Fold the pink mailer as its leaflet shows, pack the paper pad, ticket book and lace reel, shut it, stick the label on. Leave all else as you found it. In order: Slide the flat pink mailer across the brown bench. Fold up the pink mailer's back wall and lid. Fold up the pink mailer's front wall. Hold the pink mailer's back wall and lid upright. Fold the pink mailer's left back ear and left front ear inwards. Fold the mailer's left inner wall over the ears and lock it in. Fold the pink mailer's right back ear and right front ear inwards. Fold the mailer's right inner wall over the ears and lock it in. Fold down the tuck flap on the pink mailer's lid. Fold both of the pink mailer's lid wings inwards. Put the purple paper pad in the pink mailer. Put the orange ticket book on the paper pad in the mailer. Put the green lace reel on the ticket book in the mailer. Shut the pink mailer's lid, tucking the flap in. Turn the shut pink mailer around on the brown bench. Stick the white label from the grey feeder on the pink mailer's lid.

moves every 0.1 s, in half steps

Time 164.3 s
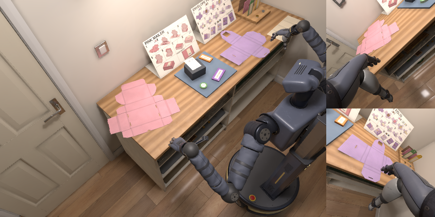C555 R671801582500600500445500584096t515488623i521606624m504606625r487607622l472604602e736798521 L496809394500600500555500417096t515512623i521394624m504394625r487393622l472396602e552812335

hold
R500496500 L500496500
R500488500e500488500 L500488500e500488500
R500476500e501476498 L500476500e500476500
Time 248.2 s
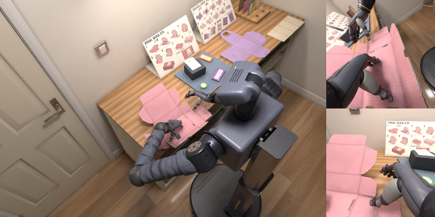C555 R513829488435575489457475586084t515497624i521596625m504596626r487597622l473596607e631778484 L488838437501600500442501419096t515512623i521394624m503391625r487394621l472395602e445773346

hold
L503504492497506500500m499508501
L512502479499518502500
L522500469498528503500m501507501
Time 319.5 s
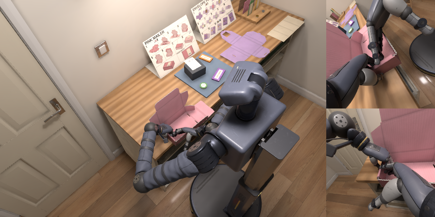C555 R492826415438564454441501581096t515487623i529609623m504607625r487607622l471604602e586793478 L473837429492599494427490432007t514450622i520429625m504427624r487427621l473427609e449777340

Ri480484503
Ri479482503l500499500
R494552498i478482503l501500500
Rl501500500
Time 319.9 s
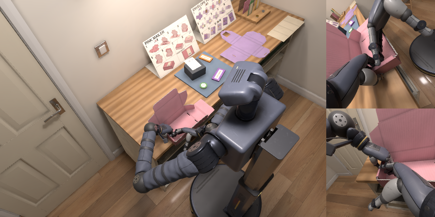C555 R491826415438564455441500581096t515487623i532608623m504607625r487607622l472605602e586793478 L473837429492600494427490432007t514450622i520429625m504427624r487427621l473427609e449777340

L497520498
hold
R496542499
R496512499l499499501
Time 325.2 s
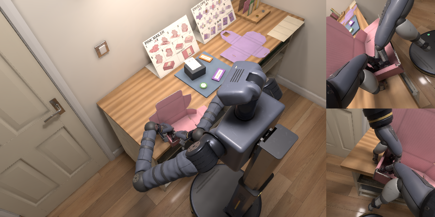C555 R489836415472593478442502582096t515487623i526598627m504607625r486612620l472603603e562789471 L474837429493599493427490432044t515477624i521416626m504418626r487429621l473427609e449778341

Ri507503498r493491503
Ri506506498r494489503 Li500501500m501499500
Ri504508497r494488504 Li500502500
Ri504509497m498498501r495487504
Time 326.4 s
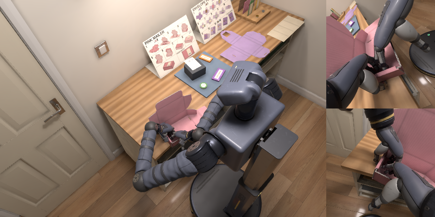C555 R488836415472594478441502581096t515488623i525610623m503605626r485610620l472602604e562789472 L474837430493599493427490432042t515477624i521420625m504419625r487429621l473427609e449778341

Ri496498501r499480505 Li500505500
Ri497498501m499501500r500480505
Ri498497501m499502500r500479505
hold
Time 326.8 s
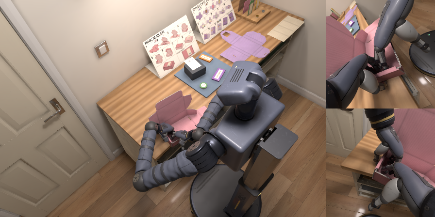C555 R488836415473594478441502581096t515487623i521606624m504605626r485610620l473601604e562789472 L474837430493599493427490432041t515477624i521422625m504419625r487429621l473427609e449778341

Rr501478505
Rm499503499r501477505 Li500503500
hold
Rm499503499r501476505 Li500502500
Rm499503499r501475505
hold
Rr501474505
Rm499503499 Lm501499501
Rm499504499r501473504 Li500501500
hold
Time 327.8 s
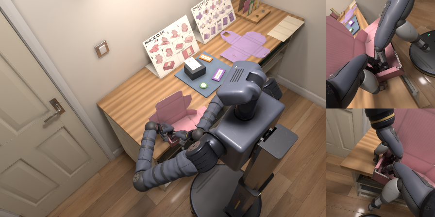C555 R488836415473594479442502581096t515487623i521604625m504606625r487610621l473601604e562789471 L474837430493599492427490432041t515477624i521422625m504419625r487429621l473427609e449778342

Rr501472504 Lm500499500
hold
hold
Rr498480504 Li500501500
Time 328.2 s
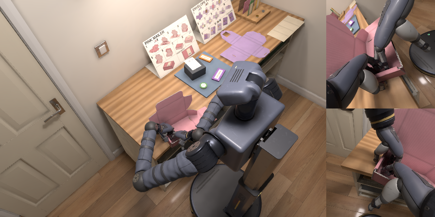C555 R488836415473594478441502581096t515487623i521604625m504607625r490602622l473601604e562789471 L474837430493599493427490432041t515477624i521422625m504420625r487429621l473427609e449778341

Rr497480504 Li500499500
Rm499501499r497482504
Rm499501500r496483503
Rr496484503
Rm500502500 L498502499499504502500
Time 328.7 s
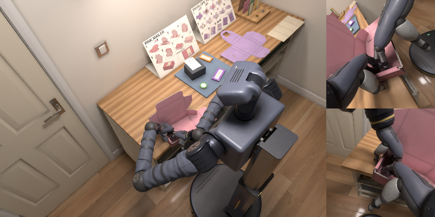C555 R488836415473594478441502581096t515487623i521604625m503607625r489603623l473601604e562789472 L474837429493599492427489432042t515477624i521422625m504419625r487429621l473427609e449778341

Rr496485503 L498468506499516502500
Rr495486503 L501434513500526500500i501500500m499500500
Rm500500499r495487503 L501432506m500503500
Rr495488503 L502452490500502500500m500505500
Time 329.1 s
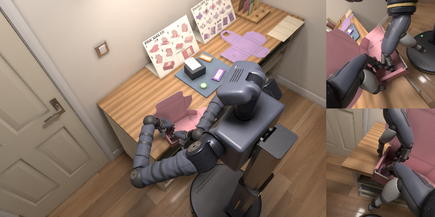C555 R488836415473594478441502581096t515487623i521604625m504607625r489603623l473602604e562789471 L474825430491599494420489441041t515477624i521421625m504420625r487429621l473427609e446774344

Rm500499500r495489503 L504462481500492500500m500506500
Rr495489503 L502466480498492499500m500507500
Rr495489503 L493478483m500506500
Rr495490502 L482488487501498498500i500502500
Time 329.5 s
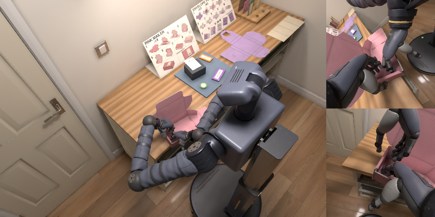C555 R488836414473594478441502581096t515487623i521604625m504607625r488604623l473602604e562789471 L474819426491599493422489438037t515477624i522421625m504428625r487429621l473427609e445771340

Li500504500m500502500
Rr494491502 Li500506500
L496502502498500499500i500506500
Rr494492502
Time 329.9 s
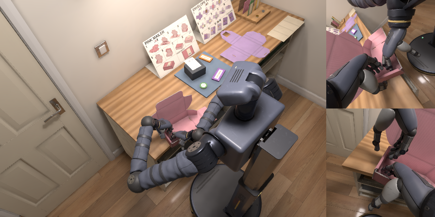C555 R488836414473594478441502581096t515487623i521604625m504607625r488604622l472602604e562789471 L473819425492599493423489438033t515477624i521428625m504430625r487429621l473427609e444770339

Rr494493502
L497502500500502500500
Rr494494502 L490502498500512500500
L480504493500522500500
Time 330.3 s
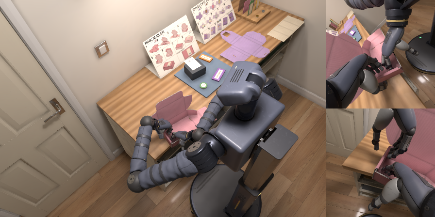C555 R488836414473594478441502581096t515487623i521604625m504607625r488605622l472602604e562789471 L472819425491599494419489442032t515477624i521429625m504430625r487429621l473427609e444770339

Rr494494502 L476504493500526500500
L477506494498524499500
Rr494495502 L485512497498516499500
L493520500
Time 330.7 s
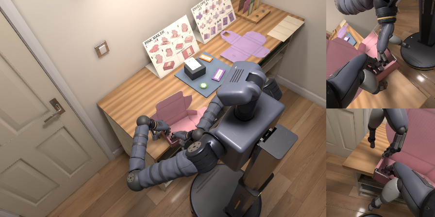C555 R488836414473594477441502581096t515487623i521604625m504607625r488605622l472602604e562789471 L468820423491599495411489455032t515477624i521429625m504430625r487429621l473427609e444769340

L497526500
Rr494495502 L496528499
Rr494495502 L491538499
L490544498i500496502
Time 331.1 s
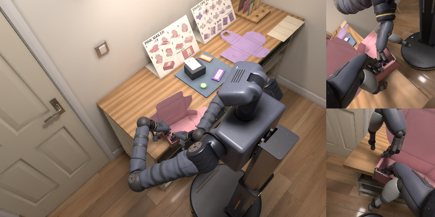C555 R489836414473593477441502581096t515487623i521604625m504607625r488607622l472602603e562789471 L469822424492600497411491455026t515477624i521436623m504434622r487429621l473427609e444770340

L491540496i500493502m500495503
L491538496i500489503
Rr493494502 Li500487503m500493504
Li500486503m500492505
L491534496i500484503m499491505r500499501
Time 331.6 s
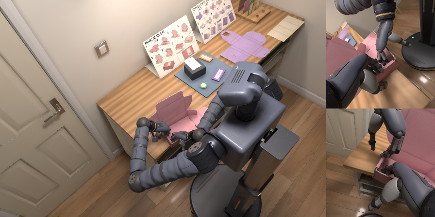C555 R489836414473593477441502580096t515487623i521604625m504607625r488607622l472602603e562789471 L469822424492600498411492455026t515477624i521437623m504434622r487429621l473427609e445771339

L494520498i500483504m499490506
L497502500492496504500i500482503m499489506
Rr493493502 L502494501493486503500i500482503m500489506r501502500e493488495
L506490502496476502500i500484501
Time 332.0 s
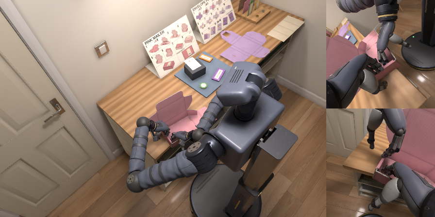C555 R488836414473594478441502581096t515487623i521604625m504607625r487606622l472602603e562789471 L468821423491599494415489449033t515477624i520429626m504428627r488428622l473427609e444769339

Rr494495502 L509492504499482502500r500501499
L507498505500492500500i500493500m500495501
Li500508499m500502498
Li500512499m500506497
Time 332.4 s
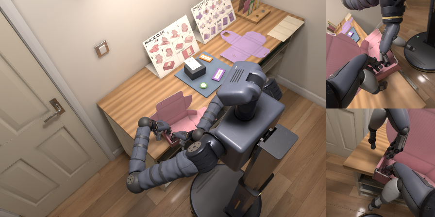C555 R488836414473593477441502581096t515487623i521604625m504607625r487606622l472602603e562789471 L469820423491599494418489444038t515477624i521423626m504424628r488429621l473427609e444769338

Lm500506497
Lm500504498
Rr495496502 L494502501499500494500
L490502500501502481500m500501500
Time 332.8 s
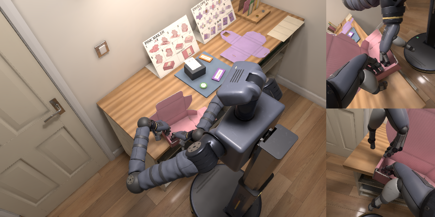C555 R488836414473593477441502581096t515487623i521604625m504607625r487606622l472602603e562789471 L469819423494600494417492444033t515477624i521429626m504429625r488429621l473427609e444768337

L488504499502502472500
L486504500502502470500
L488508499502502477500
L494518501
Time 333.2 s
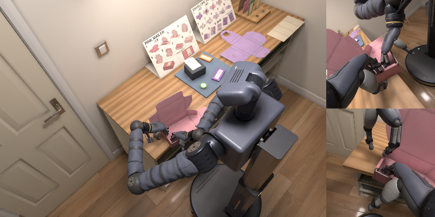C555 R488836414473594477441502581096t515487623i521604625m504607625r487606622l472602603e562789471 L468820423512599496416508446032t515477624i521429626m504430625r488429621l473427609e445770337

Rr494496502 L498524503
L498522503
Rr494497502 L494520501
L494526501
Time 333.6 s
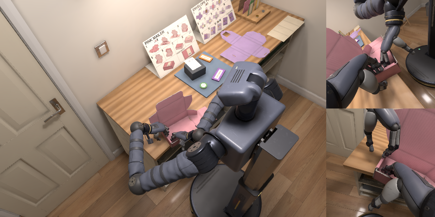C555 R489836414473593477441502581096t515487623i521604625m504607625r487608622l472602603e562789471 L468822423513599497416510446031t515477624i521430625m504431624r488429621l473427609e445771337

L494530501m500498501
Rr495495501 Li500499500
Lm500496502
hold
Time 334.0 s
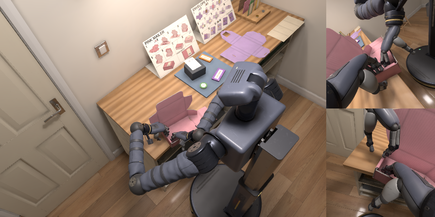C555 R489836414473593477441502581096t515487623i521604625m504607625r488608621l472603603e562789471 L468822423514599498416511446031t515477624i521430624m504432624r488429621l473427609e446772337

Li500499501
Rr494494502 Lm499495503
hold
Li500499502m499494503
L494534498
